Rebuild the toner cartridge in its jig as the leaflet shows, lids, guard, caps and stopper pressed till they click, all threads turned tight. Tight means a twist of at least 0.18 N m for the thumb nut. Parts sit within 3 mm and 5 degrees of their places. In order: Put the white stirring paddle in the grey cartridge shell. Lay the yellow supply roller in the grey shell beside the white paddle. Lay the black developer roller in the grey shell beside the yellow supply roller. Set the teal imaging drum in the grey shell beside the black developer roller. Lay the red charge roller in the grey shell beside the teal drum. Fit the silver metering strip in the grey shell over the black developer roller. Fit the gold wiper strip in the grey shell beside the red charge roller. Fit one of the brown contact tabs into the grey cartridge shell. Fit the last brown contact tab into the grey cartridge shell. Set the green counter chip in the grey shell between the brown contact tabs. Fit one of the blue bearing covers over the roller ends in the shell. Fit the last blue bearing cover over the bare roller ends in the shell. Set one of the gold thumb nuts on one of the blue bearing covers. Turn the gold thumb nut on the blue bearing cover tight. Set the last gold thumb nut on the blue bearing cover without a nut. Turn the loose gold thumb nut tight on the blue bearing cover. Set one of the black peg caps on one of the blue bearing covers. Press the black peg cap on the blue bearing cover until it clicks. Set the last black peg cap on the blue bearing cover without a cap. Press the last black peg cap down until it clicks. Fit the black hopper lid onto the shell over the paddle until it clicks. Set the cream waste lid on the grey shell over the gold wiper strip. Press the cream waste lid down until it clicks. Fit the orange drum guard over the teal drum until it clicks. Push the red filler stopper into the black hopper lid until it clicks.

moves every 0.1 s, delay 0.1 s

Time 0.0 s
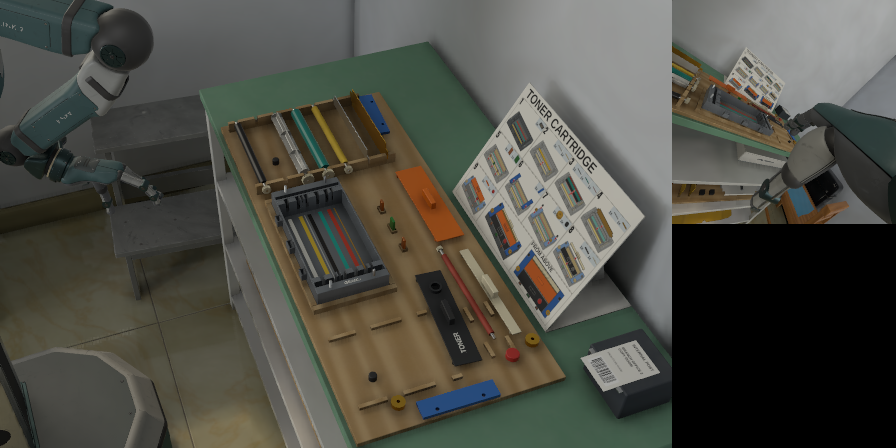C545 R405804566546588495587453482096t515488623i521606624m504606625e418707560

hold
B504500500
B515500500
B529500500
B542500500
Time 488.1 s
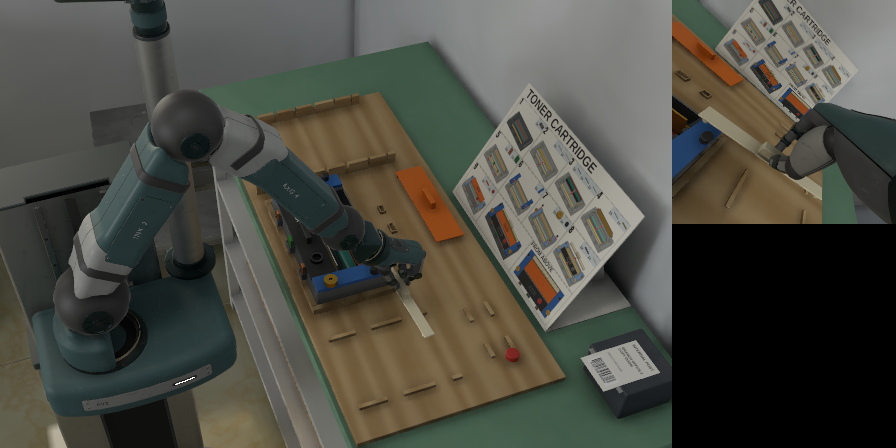C545 R533818528504600503594495532000t516536624i517557625m506545563e452699494

B471500500
B460500499
B450500499
B443500499
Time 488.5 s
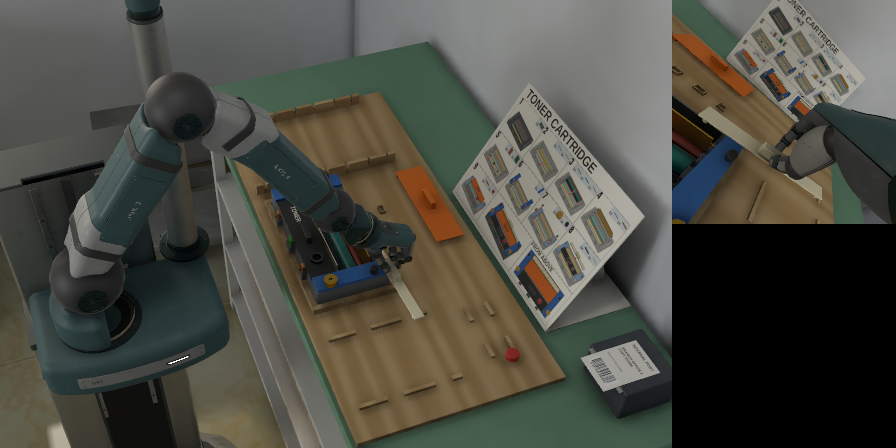C545 R528818541504600503595495532000t516536624i517557625m506545563e449699505

B438500499
Rt504515495 B435500499
B434500499
B436500499
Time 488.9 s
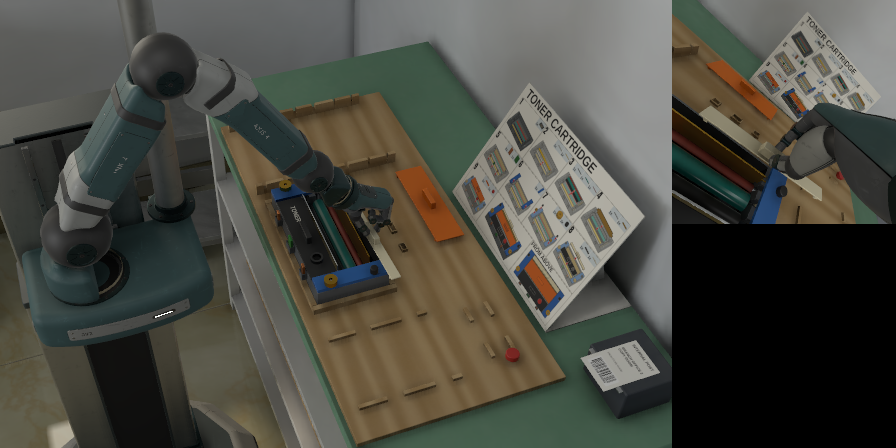C545 R519818566504600503595495532000t516536624i517557625m506545563e439699529

B441500500
B448500500
B457500500
B467500499
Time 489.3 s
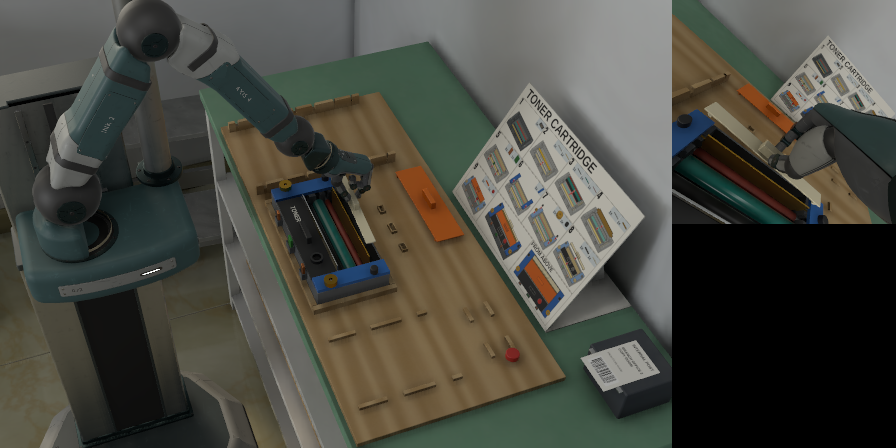C545 R511818589504600503595495532000t517536624i517557625m506545563e431699553

B478500499
B490500500
hold
hold
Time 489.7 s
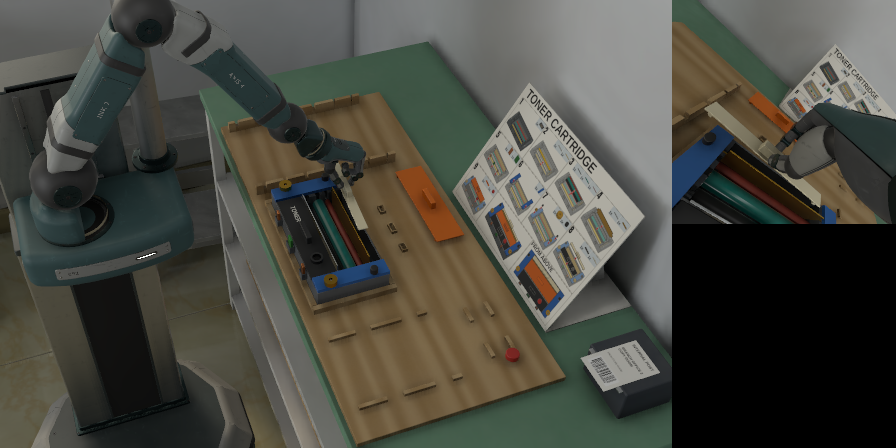C545 R508818596504600503595495532000t517536624i517557625m506545563e427699563

hold
hold
hold
hold
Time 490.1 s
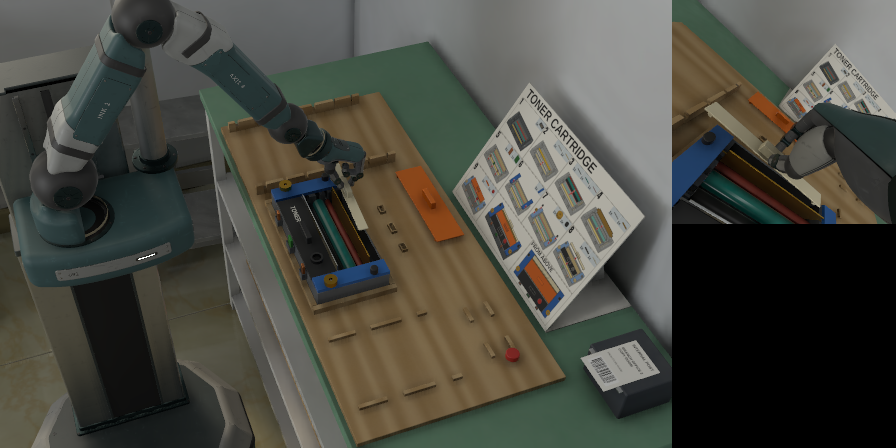C545 R508818596504600503595495532000t517536624i517557625m506545563e427699562

R503499496497498503500
R507499494494496505500
R506500495495497504500
hold
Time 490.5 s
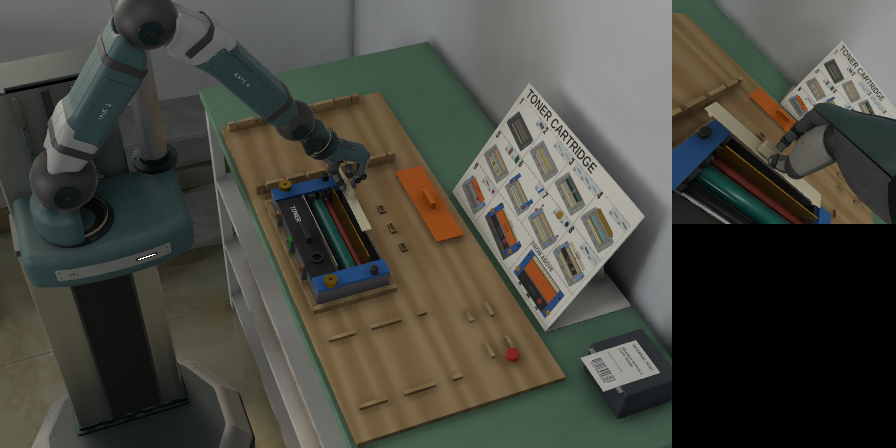C545 R509818594501600499594500535000t517536624i517557625m506545563e428699562

hold
hold
B501500500
Rt501515495 B509500500
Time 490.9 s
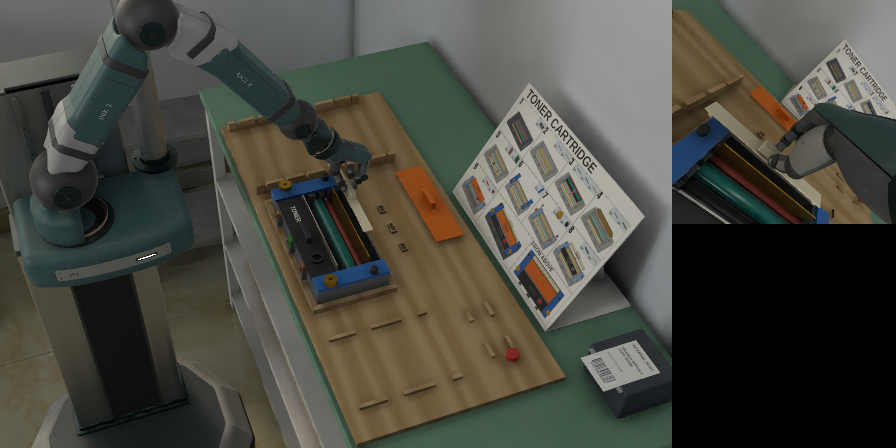C545 R510818594499600497593502535000t517536624i517557625m506545563e428700562

B522500500
B529500500
B525500500
B512500500
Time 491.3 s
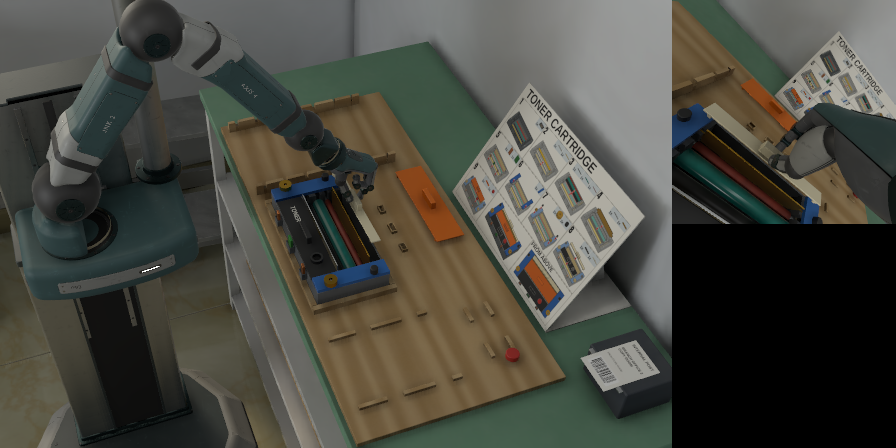C545 R513818585499600497594502535000t517536624i517557625m506545563e431700555

hold
hold
hold
hold
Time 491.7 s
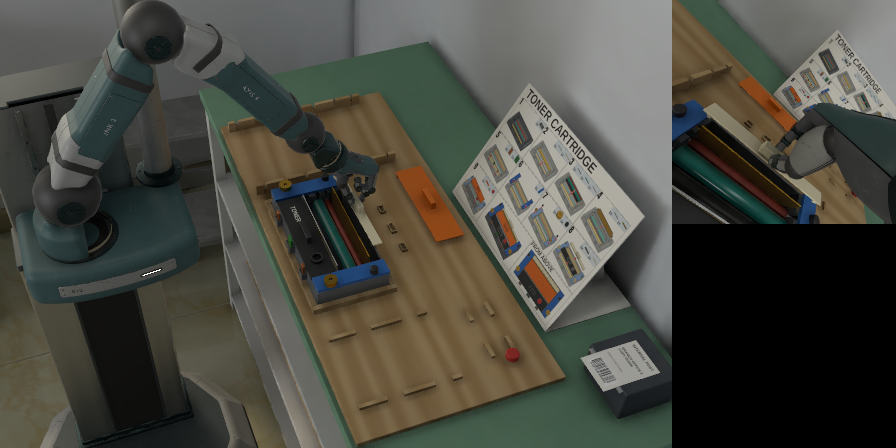C545 R513818584499600497593502536000t517536624i517557625m506545563e432700552

hold
R500501501
R500507500
R500513501
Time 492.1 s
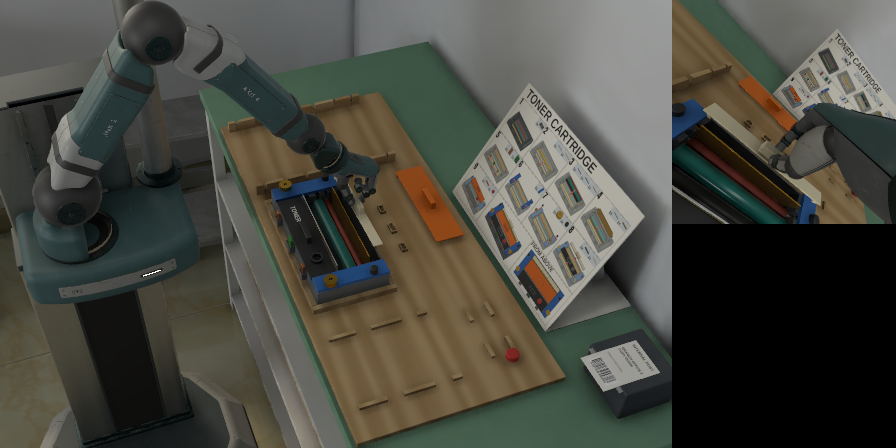C545 R514818584499600497593502535000t517536624i517557625m506545563e432700552

R499514501
R500509501
R500505500
R500501500
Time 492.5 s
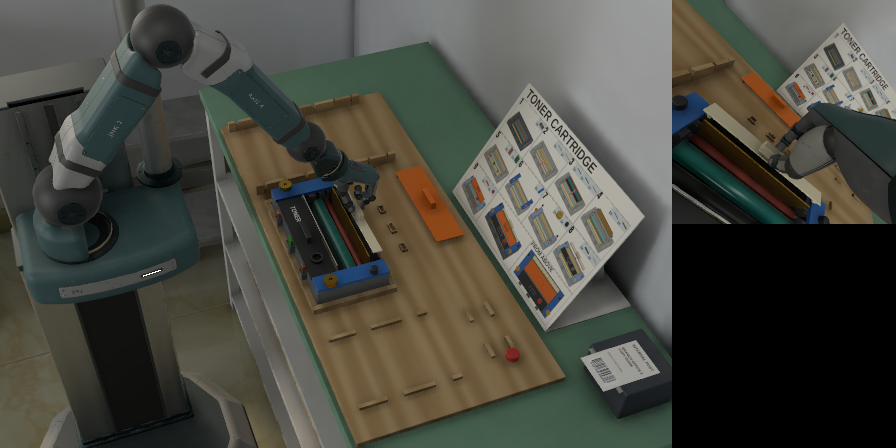C545 R514823584499600497593502536000t517536624i517557625m506545563e435702553

hold
hold
R500499499500501501500
R500499498501502501500
hold
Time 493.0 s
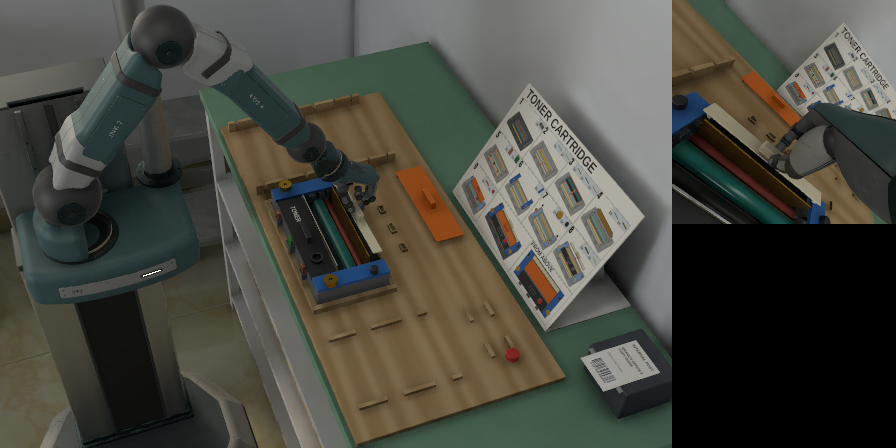C545 R514823584498600497594502535000t517536624i517557625m506545563e436702554

hold
hold
R500501500
R500503500
R500504500
